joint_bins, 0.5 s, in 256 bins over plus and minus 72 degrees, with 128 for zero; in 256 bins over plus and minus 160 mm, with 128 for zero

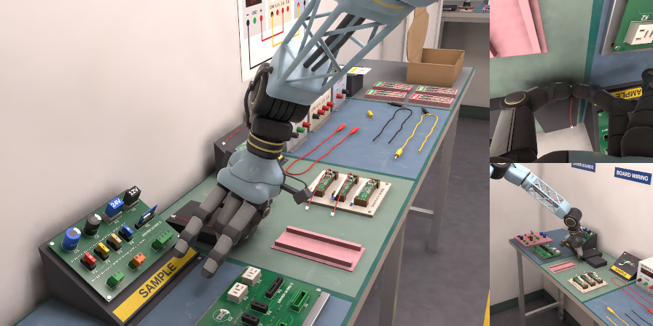R joints -29 66 -45 88 -99 -50 42, 875 69 18, 24 22 -95, 3 97 23, 0, tips 0 -12 158, 30 116 164, 0 10 160, -30 116 164. Torso joints 581. Camera 477 637 507, 49 -75 -44, -85 -52 -5

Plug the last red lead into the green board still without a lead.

127 123 125 129 124 125 129 0 128 133 125 128 118 134 128 121 124 128 118 134 128
